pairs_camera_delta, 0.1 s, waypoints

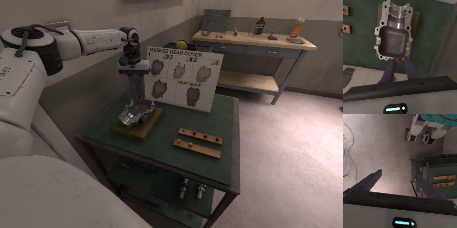R 404 114 153, 0 76 65, -83 -37 42, 128. L -161 -97 692, 0 76 65, -100 -2 2, 32. Base. Head 34 41. Camera 1358, 0 -76 -65

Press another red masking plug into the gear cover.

L: position x=+1 y=-9 z=-8 rotation rx=+0.1 ry=+0.4 rz=+0.3 | base forward=+0 left=+0 turn_left=+0.0 | head pan=-0.3 tilt=+0.0
